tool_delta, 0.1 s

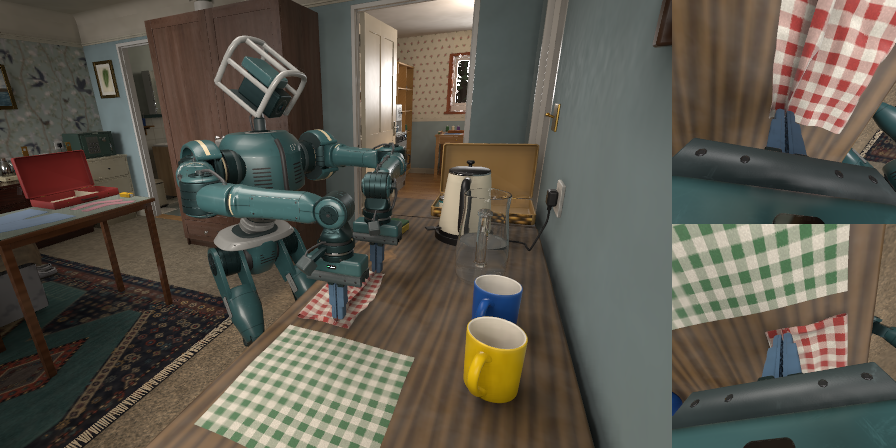R -8 384 595, 0 100 -1, -91 1 41, 2. L 89 386 793, 0 100 0, -91 0 42, 2. Base. Camera 413, -1 32 95, 100 4 0

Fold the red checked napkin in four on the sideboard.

R500498505500500499523 L499498505500500500523 B500500500
